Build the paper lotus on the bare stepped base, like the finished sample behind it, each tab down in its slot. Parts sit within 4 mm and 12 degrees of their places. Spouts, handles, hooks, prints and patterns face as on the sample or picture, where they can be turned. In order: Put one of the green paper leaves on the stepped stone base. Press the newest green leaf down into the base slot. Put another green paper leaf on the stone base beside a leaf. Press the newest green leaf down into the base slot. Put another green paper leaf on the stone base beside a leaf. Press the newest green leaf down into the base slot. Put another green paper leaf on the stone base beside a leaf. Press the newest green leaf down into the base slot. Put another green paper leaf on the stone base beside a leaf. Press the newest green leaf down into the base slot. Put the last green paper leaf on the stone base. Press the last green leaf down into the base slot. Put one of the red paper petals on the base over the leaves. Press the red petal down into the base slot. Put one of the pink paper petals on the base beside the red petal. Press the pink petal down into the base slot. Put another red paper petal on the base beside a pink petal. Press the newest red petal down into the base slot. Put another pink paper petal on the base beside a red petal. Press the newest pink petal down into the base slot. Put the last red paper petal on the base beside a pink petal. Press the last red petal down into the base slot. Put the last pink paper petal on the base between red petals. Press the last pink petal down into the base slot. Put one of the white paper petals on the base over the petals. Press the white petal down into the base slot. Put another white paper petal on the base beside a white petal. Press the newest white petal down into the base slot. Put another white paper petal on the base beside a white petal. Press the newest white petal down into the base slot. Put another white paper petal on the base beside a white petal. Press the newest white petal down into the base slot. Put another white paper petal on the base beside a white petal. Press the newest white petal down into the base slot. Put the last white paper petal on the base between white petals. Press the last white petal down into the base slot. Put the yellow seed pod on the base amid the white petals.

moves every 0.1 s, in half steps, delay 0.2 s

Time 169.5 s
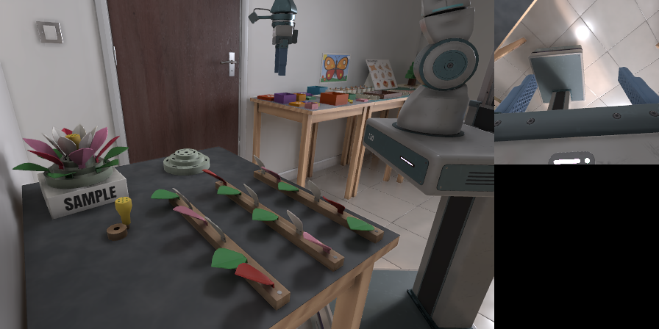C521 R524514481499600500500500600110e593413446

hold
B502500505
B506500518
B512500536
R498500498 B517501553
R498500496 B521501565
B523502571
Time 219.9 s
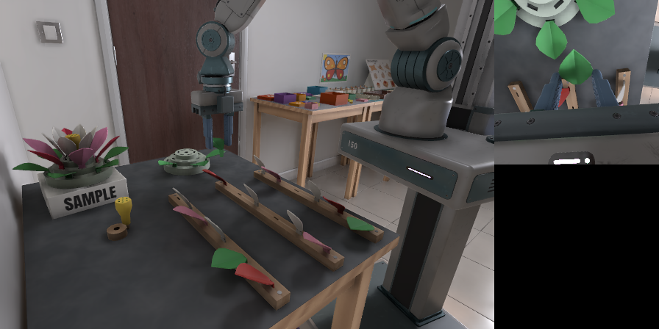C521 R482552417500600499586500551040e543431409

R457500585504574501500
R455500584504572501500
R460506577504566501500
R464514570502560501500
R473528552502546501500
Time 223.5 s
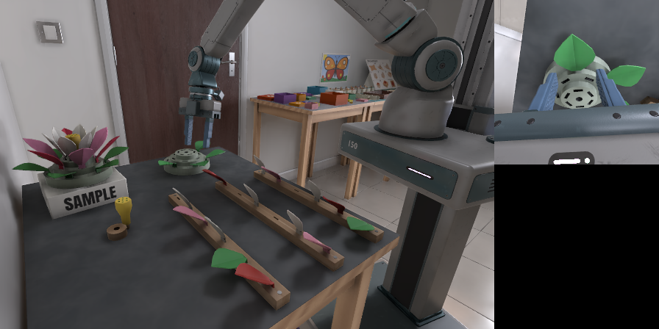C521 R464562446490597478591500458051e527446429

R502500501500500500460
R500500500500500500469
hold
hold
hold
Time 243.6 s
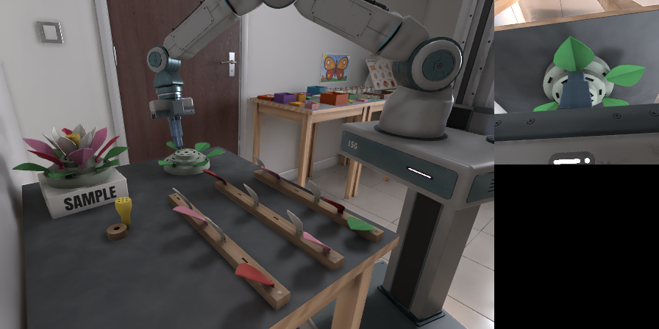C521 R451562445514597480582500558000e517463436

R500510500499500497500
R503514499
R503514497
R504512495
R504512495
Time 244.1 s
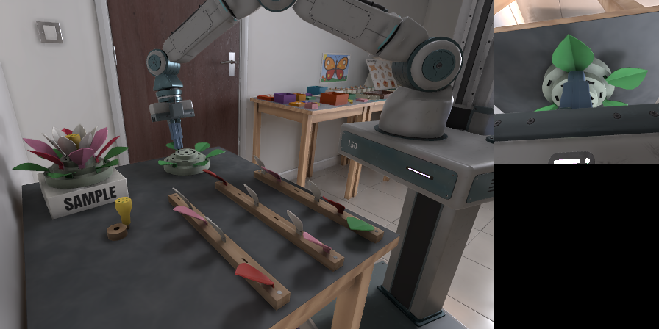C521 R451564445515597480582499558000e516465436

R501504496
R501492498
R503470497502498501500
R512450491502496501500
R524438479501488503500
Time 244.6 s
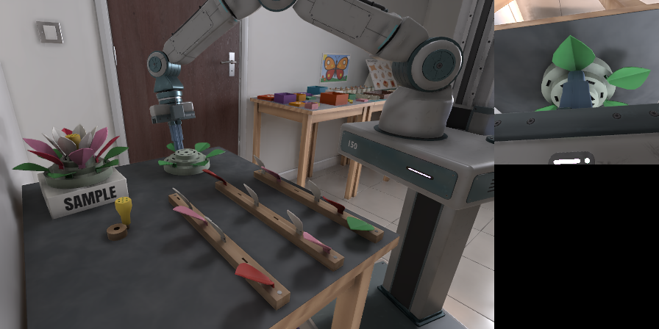C521 R452564444515597480582499558000e516465436

R540442465499482502500
R559458449502474501500
R573476437504466501540
R581490427503462503540
R584496426501462503540
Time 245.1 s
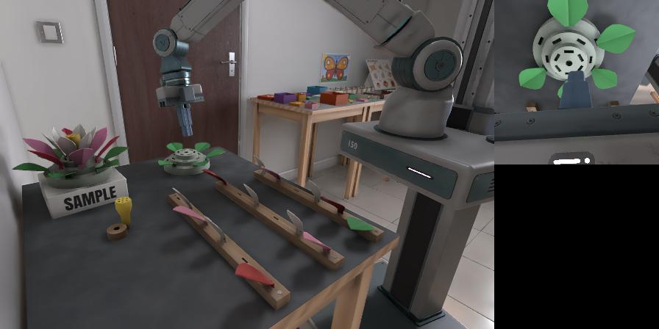C521 R462552435516597484572500570000e524450430

R584498426501462503519
R584498426501460503500
R584498426501460503500
R584500426501460503500
R584500426501462503500
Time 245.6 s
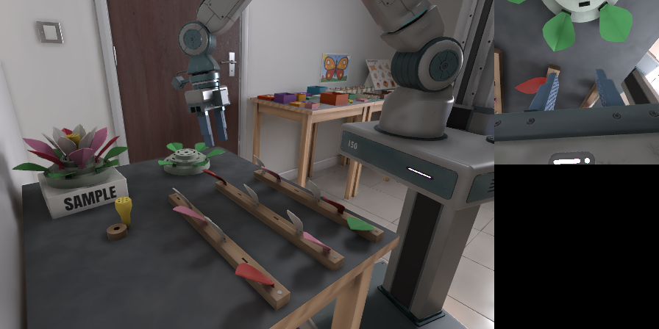C521 R484551416517598492543500590050e537435420

R584500426501462503500
R584498426501462504500
R584498426501462504500
R584498424501460504500
R582500423499460502500
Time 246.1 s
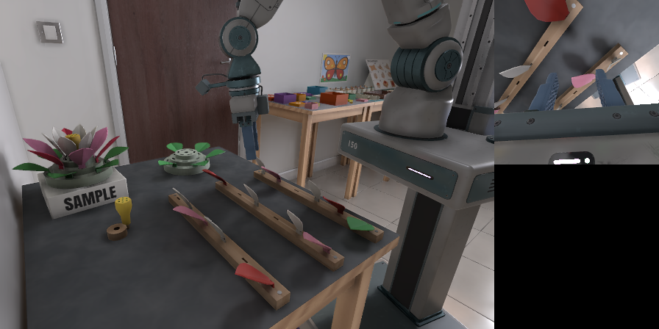C521 R506551397515599499510500600050e549426412

R582500423499462502500
R582500425499462504500
R582500425499462504500
R582500425499462504500
R582500425497462503500
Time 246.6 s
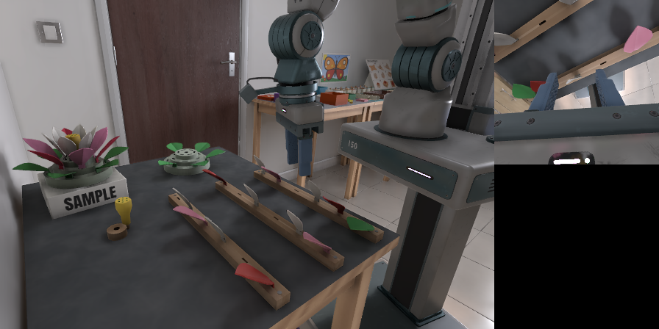C521 R528551377511599503474500597050e561421404

R579500428497462503500
R569506437497468501500
R554514449497474501500
R537524467497484501500
R521528482500490500500
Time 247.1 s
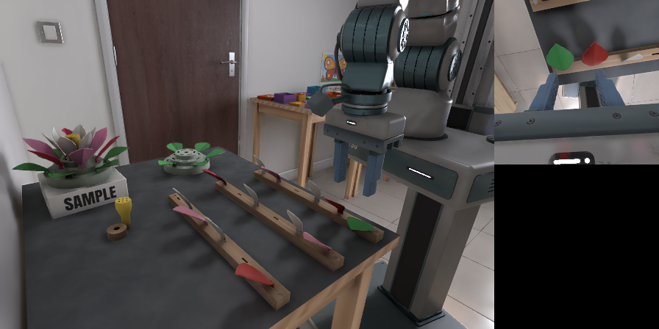C521 R548552359507600504445500584050e570419396

R507528492500496500500
R501522496
R500514500
hold
hold
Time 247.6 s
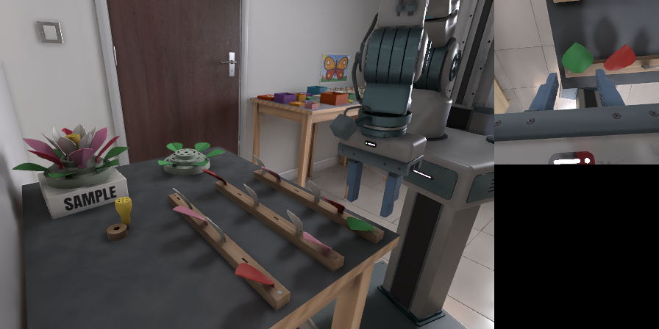C521 R552558356506600504440500580050e569422390

hold
R501508503
R502518505
R500526506
R501530504
R501530503
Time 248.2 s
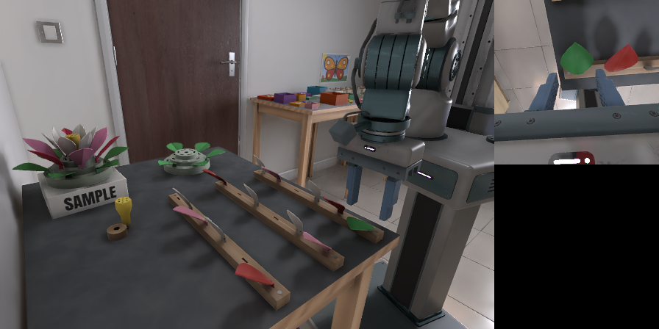C521 R552560356506600504440500580050e567424388

R502524501
R500516500
R500508500
R500504500
hold
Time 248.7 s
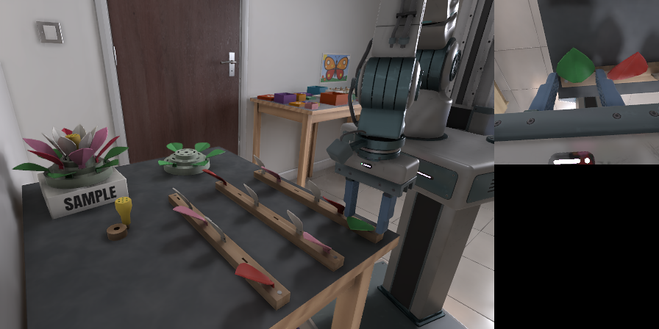C521 R552567357506600504440500580050e564427384

hold
R500500500500502500497
hold
hold
R498500499500500500497
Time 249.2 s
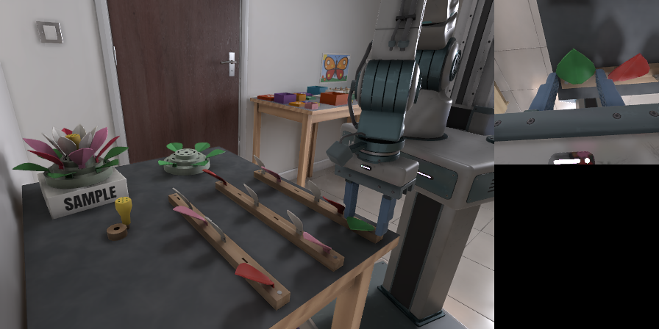C521 R552567357506600504440500580048e564428383

hold
hold
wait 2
R500500500500500500497
R500500500500500500496
R499500502500500500509
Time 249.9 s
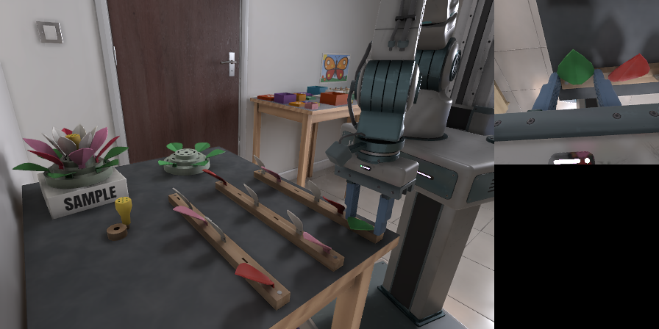C521 R552568357506600504441500580044e564428383

R499500502500500500497
hold
hold
hold
hold
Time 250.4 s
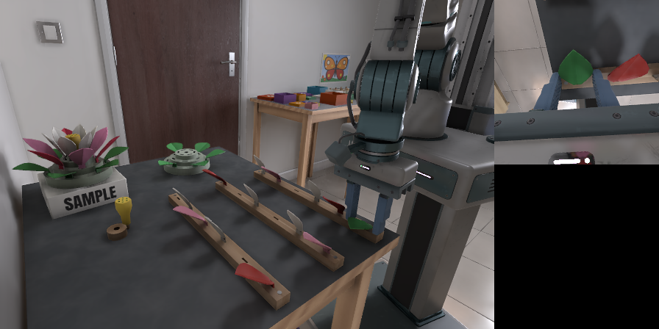C521 R552568357506600504441500580041e564428383

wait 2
R500494500
R500486500
R499468502
R494450504
R481430512498502499500
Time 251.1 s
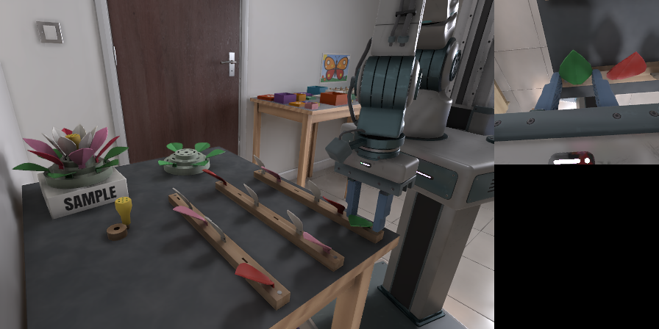C521 R552566357506600504441500580040e564427384

R464422523497504501500
R444430539499508502500
R429448551499510502500
R415470561499512502500
R409486565499514502500
